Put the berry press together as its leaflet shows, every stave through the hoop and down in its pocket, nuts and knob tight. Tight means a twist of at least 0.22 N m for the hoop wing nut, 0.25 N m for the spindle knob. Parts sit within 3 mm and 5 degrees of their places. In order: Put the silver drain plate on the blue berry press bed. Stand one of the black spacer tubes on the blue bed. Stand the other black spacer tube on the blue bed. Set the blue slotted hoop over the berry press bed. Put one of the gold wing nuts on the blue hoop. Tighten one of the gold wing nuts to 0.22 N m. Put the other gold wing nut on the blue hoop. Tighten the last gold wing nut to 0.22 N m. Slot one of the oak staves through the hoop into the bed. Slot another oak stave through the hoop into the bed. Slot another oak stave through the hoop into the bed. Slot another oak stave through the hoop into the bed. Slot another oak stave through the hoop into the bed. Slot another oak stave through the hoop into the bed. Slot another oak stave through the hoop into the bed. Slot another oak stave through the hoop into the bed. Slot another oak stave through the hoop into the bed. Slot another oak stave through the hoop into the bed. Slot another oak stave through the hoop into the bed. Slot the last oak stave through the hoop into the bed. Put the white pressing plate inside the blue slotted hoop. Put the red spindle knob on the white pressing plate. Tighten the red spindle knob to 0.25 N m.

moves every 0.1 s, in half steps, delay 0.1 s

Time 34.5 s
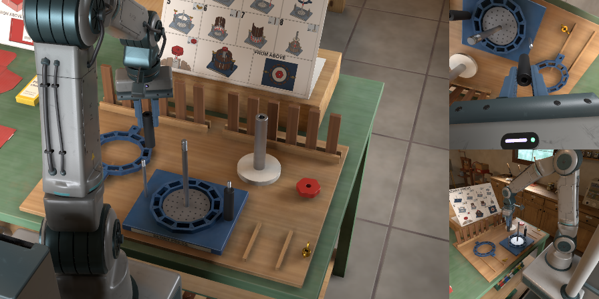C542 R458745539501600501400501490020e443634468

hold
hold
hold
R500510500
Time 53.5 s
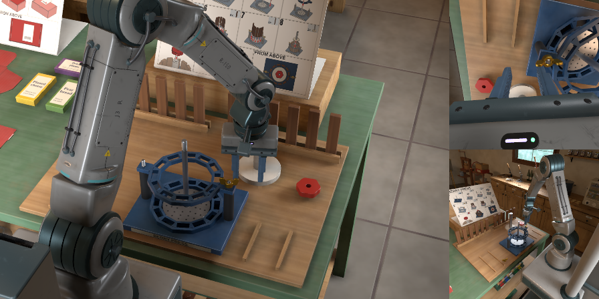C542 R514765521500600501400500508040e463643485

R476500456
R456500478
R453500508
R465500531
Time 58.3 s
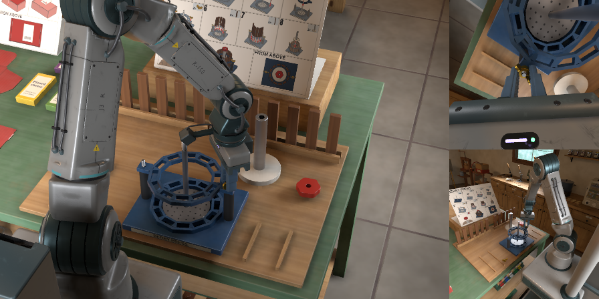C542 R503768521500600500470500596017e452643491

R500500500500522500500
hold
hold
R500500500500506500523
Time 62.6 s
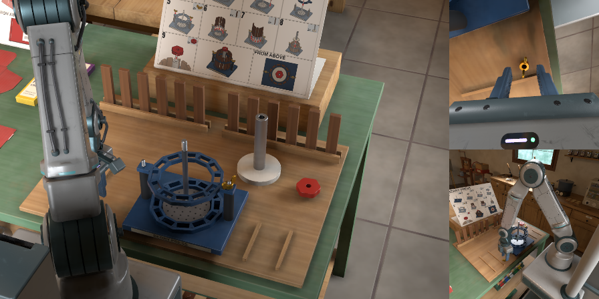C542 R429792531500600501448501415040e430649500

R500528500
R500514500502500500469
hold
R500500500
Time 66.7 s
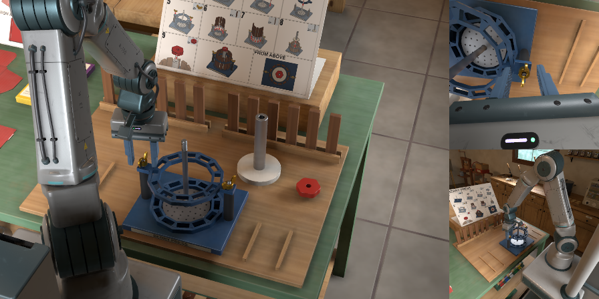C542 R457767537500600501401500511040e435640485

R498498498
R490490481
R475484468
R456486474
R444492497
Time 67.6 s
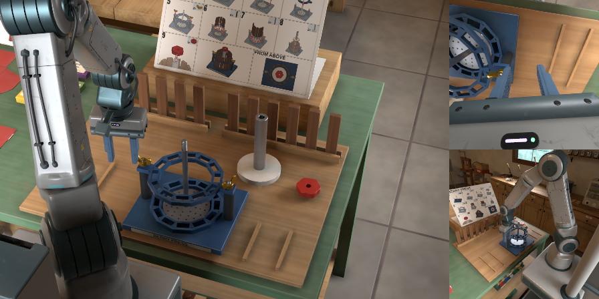C542 R446764538500600500401500512040e431639481

R535500533
R550500506
R542500477
R526500458
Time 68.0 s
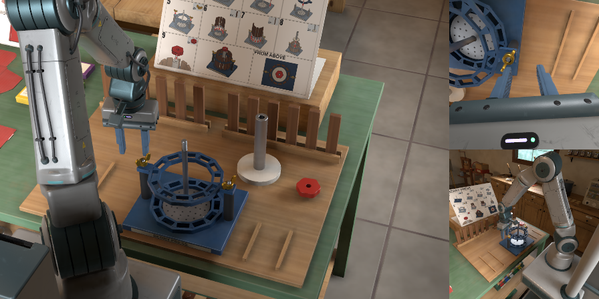C542 R454764542500600501401500512040e434640486

R503500446
R486500447
R465500465
R450500494
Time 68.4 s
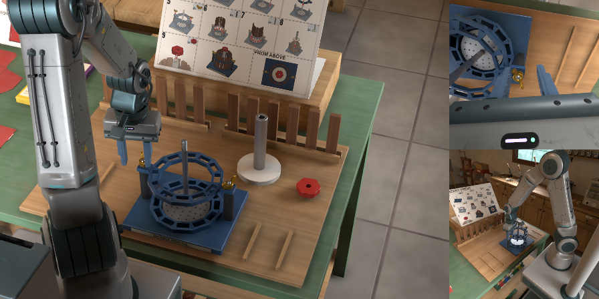C542 R453764533500600501401500511040e435638480

R458502523
R476500544
R499500554
R516500552e491518537
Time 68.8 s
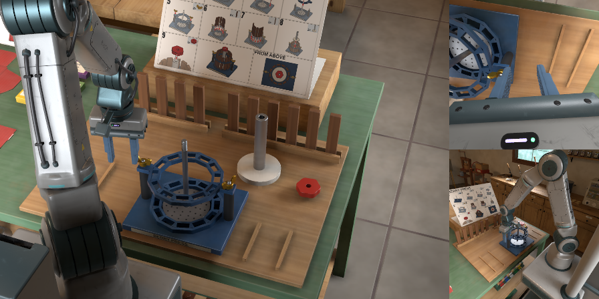C542 R446764538501600500401500512040e432639481

R535500533
R548500506
R544500478
R526500458
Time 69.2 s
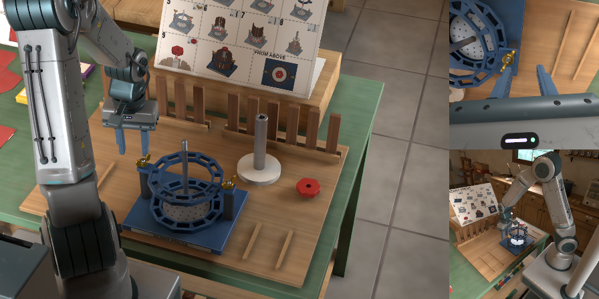C542 R453765543500600501401500512040e432641487

R503500446
R484500446
R465500467
R452500496
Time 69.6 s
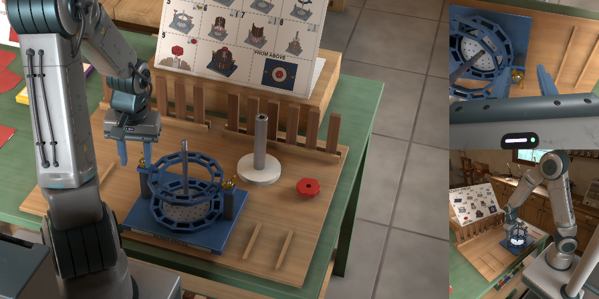C542 R452765533500600501401500511041e434638479

R458500525
R474500542
R497500554
R516500552
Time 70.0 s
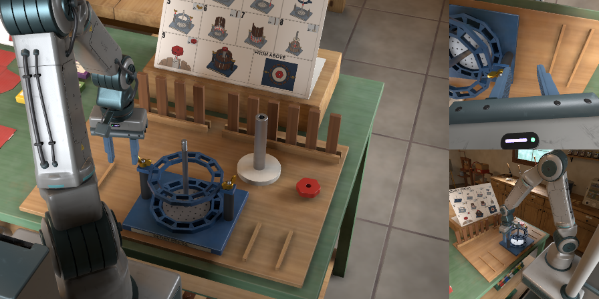C542 R446765539500600500401500512040e431640483

R537500533
R550500506
R542500477
R524500458
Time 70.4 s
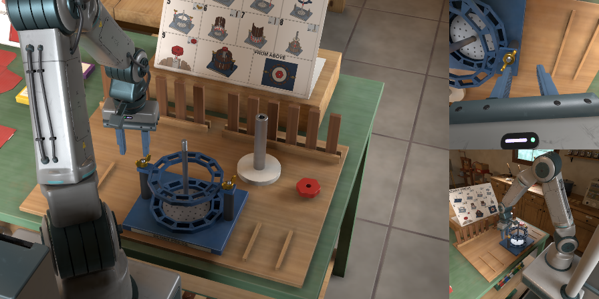C542 R453765543500600501401500512040e433641487

R501500446
R486500447
R465500467
R450500494
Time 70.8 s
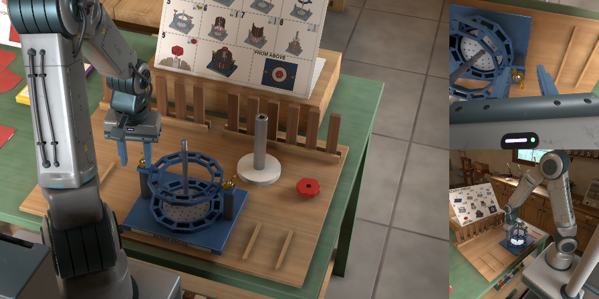C542 R452765533500600501401500511041e435638479

R458502523
R476502542
R499500554
R516500554e491518537
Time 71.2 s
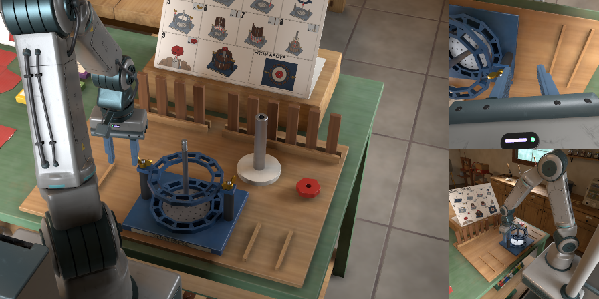C542 R446765538500600500401500512040e432639482

R535500533
R548500506
R542500475
R525502460
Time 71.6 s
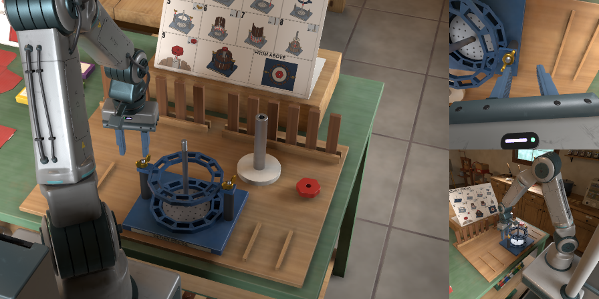C542 R453765543500600501401500512040e432641487

R515508465
R516514481
R512514495
R506510501
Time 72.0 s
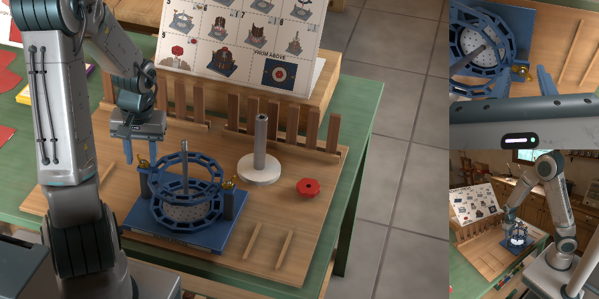C542 R457767537500600501401500512040e435640486

hold
hold
hold
R498500500500500500469
hold
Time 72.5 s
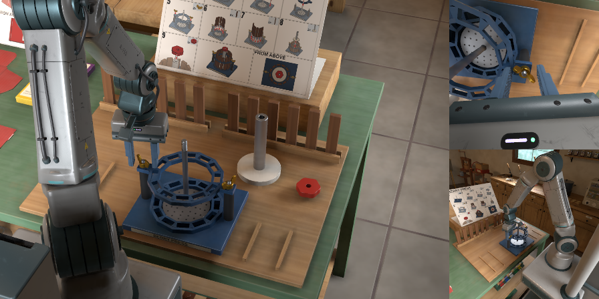C542 R457768537500600501401500511040e435641486

R500500500
hold
R500500502500522500500
R500500502500560500500
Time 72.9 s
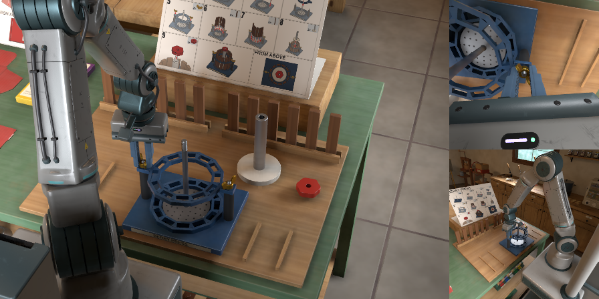C542 R457768537500600501401500512016e435641486

R500500502500590500500
R500500500500600500500
R500500500500604500500
R500500500500604500500e463508509
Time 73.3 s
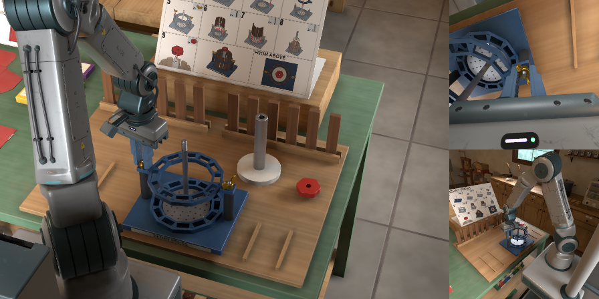C542 R457768537500600501426500567016e430642487

R500500500500602500500
R500500500500602500500
R500500502500590500500
R500500500500568500500
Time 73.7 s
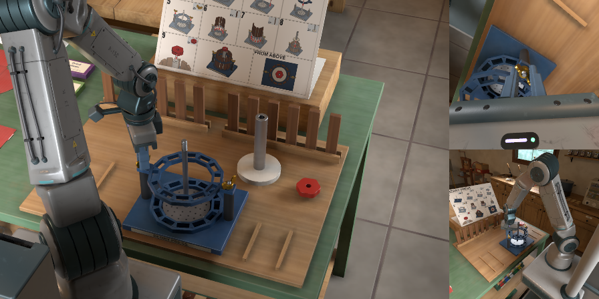C542 R457768537500600501479499598017e424643489

R500500500500544500500
hold
hold
hold
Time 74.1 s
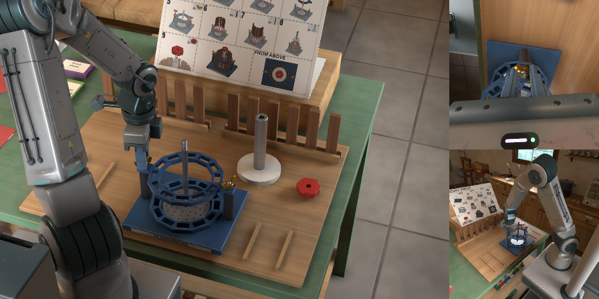C542 R457768537500600500511500599017e421644489

R500500500500504500523
hold
R500500500500504500500
hold
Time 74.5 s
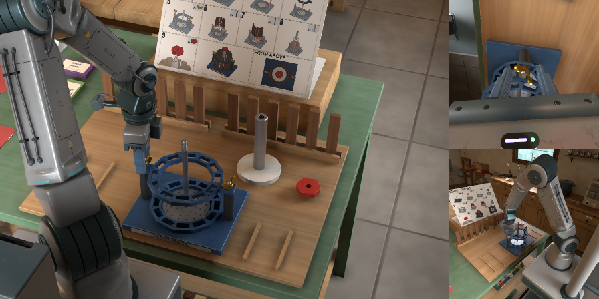C542 R457768537500600500512500599040e421644489

R500488500
R500468500
R501448514500502500500
R503440540500504500497
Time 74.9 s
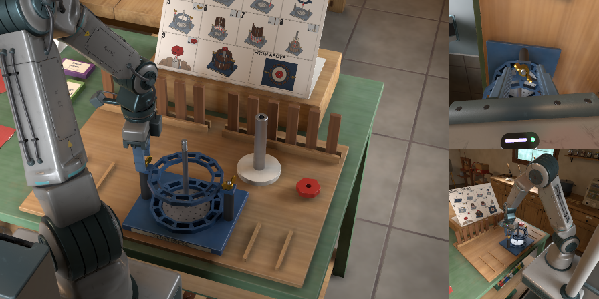C542 R457765537500600500513500599040e421643487

R504446569500508500500
R506458591500508500500e479528540
R505470603500508500500
R507480609500508500500
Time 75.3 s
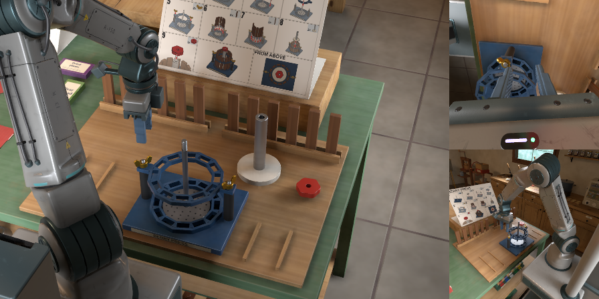C542 R457754549500600501518499598037e419644489

R507486609500508500500
R507490609500506500497
R505494611502506500500
R507496611502508500500
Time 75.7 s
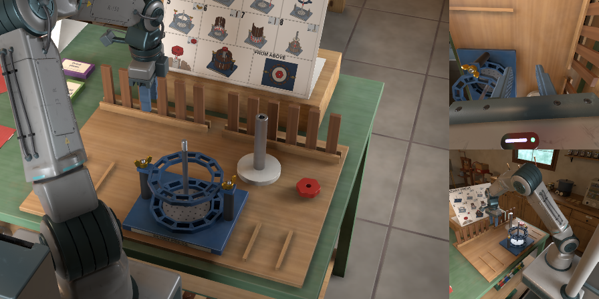C542 R459751572500600500523500597034e418655503

R509500609502508500500
R509504609502508500500
R507512607502508500500
R507522603502508500500
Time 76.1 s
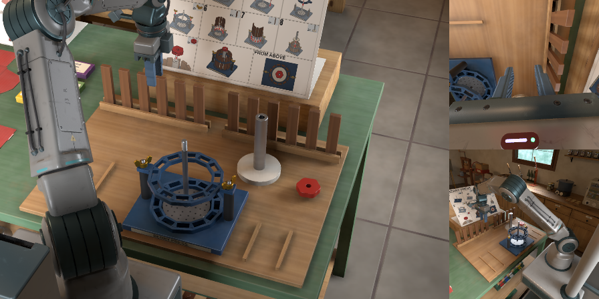C542 R460750594500600500528500596034e421668518

R505532585502506500500
R503538554502506500500
R502532528
hold
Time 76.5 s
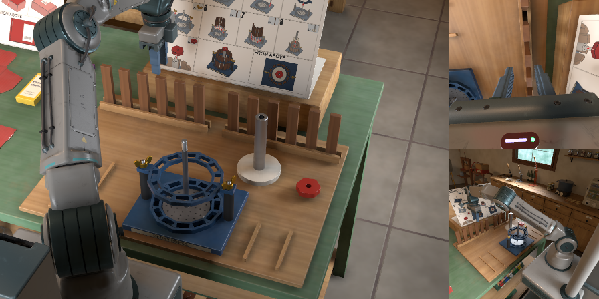C542 R461757611500600500533500594034e429685531

hold
hold
hold
R500518500e494510505
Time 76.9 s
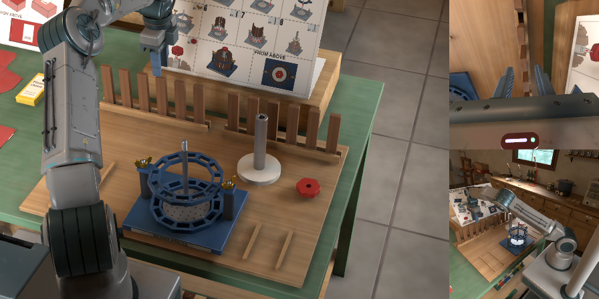C542 R461758612500600501533499594034e429685531

R500536500e491518507
R498546500
R500540500
R500526498
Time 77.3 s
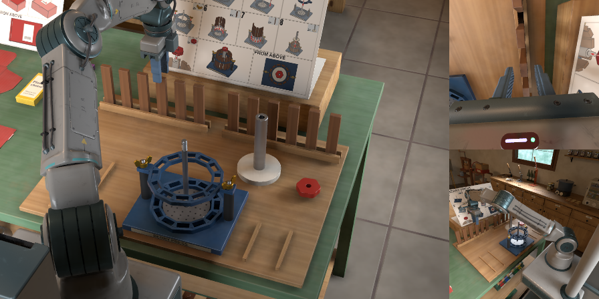C542 R461764612500600501533499594034e428688532

R502512498500500500466
R500502500
hold
R500500500
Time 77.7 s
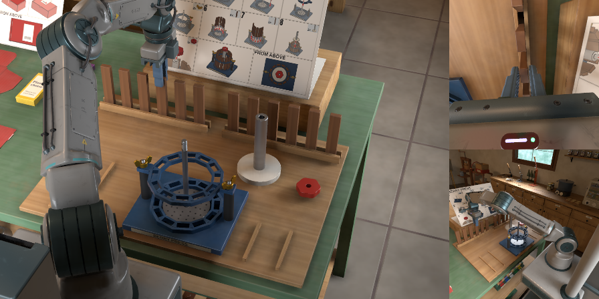C542 R461767612500600501533499594011e428689533

R500496500
R500478500
R500456496
R502444476500492500500
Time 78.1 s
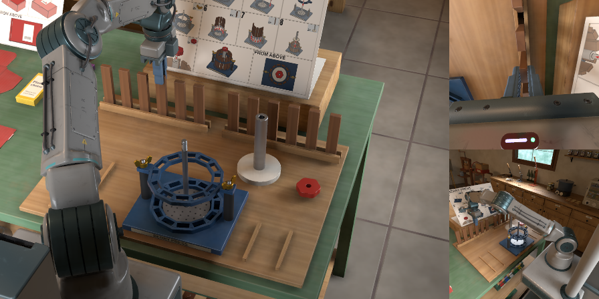C542 R461765612500600501533499594011e428688532

R504444450500482500500
R504442424500472500500
R506440410498466500500
R506438402498462500500e482410428
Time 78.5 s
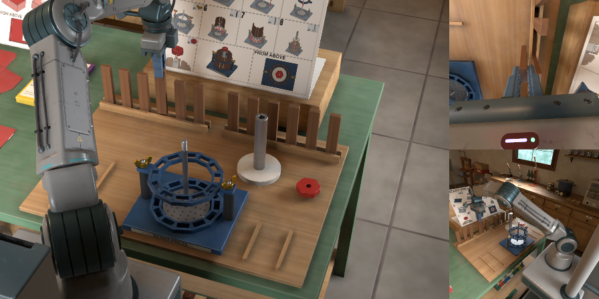C542 R462753601500600501519499598011e425676525

R508436402498462500500
R506434402498462500500
R506434402498462500500
R506434404498460500500
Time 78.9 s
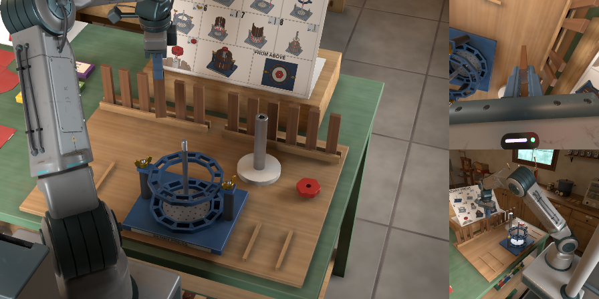C542 R463740581500600501493499600011e423657509

R508432404498460500500
R508434404498460500500
R508438402500458500500
R507450396500450500500
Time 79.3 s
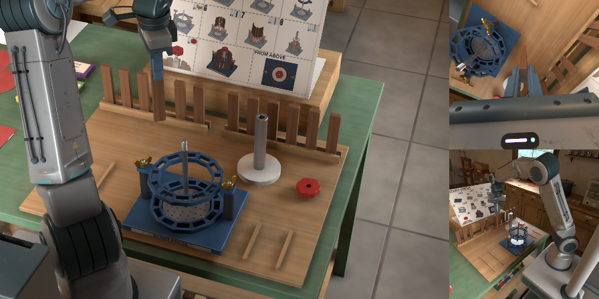C542 R465726559500600501461499592011e429640483

R509468394498442500500
R508512408498436500500
R506552430498436500500
R503566460498452500500
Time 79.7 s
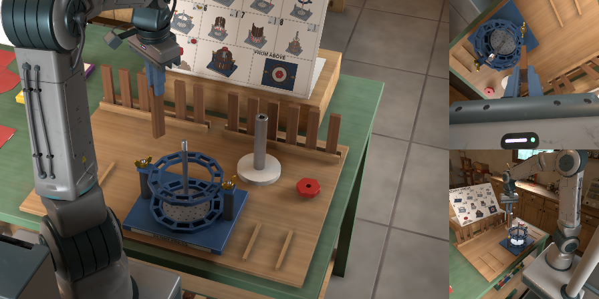C542 R466727541500600501427499568011e439633464

R502556482500470498500
R500534496500486498500
hold
hold
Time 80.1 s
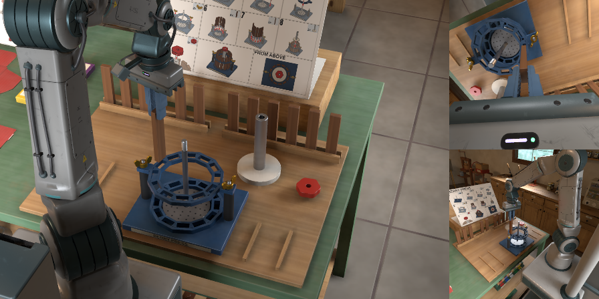C542 R466735538501600500418500557011e438634466

hold
hold
R502510498
R502522498502498502500
R502528498
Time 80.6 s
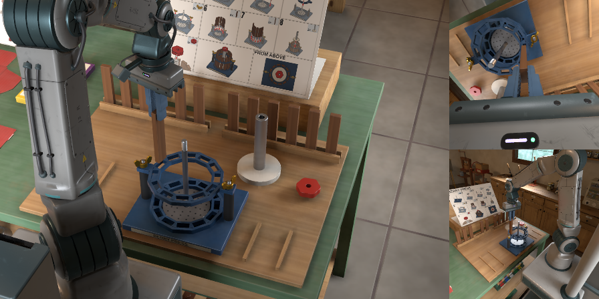C542 R466737538500600501418499557011e438634467

R500526498e487504517
R500532500
R498544500
R500564500
